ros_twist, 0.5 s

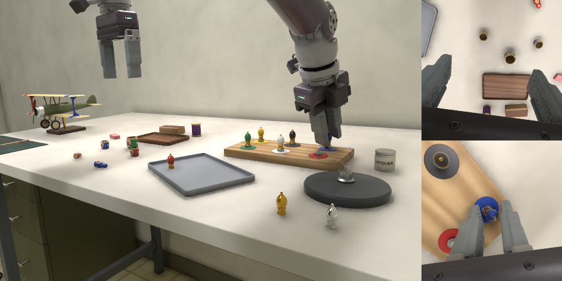R 721 -133 48, 38 3 -92, 88 -32 35, 24. L 485 234 189, 0 0 -100, 0 100 0, 94. Camera 103 -427 188, 68 70 -21, 71 -71 -4

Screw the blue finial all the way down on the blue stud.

right_twist: {linear: {x: 0.001, y: -0.001, z: 0.000}, angular: {x: -0.86, y: -0.07, z: 2.07}}
right_gripper: {position: 0.024}
left_twist: {linear: {x: 0.000, y: 0.000, z: 0.000}, angular: {x: 0.00, y: 0.00, z: 0.00}}
left_gripper: {position: 0.094}
